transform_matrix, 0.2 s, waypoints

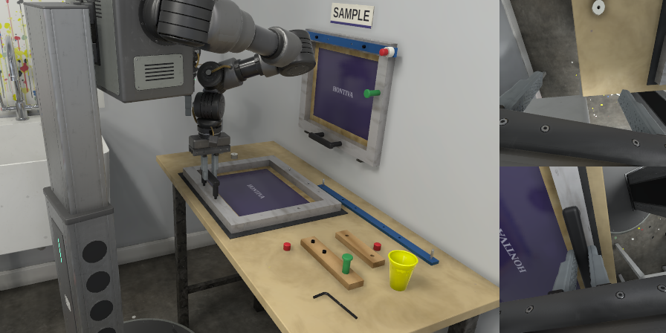R 249 -54 79, 0 0 -100, -98 20 0, 17. L 400 341 172, 0 0 -100, -50 -87 0, 110. Base. Camera -388 -1095 602, 56 74 -37, 81 -59 3
right matrix: -0.200 -0.980 -0.002 0.249 -0.980 0.200 0.000 -0.054 0.000 0.002 -1.000 0.079; gripper: 0.017
left matrix: 0.866 -0.500 0.000 0.400 -0.500 -0.866 0.003 0.341 -0.002 -0.003 -1.000 0.172; gripper: 0.110
base: 0.000 0.000 0.000

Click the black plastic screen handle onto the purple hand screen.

right matrix: -0.200 -0.980 -0.002 0.249 -0.980 0.200 0.000 -0.054 0.000 0.002 -1.000 0.071; gripper: 0.029
left matrix: 0.866 -0.500 -0.001 0.400 -0.500 -0.866 0.004 0.341 -0.002 -0.003 -1.000 0.172
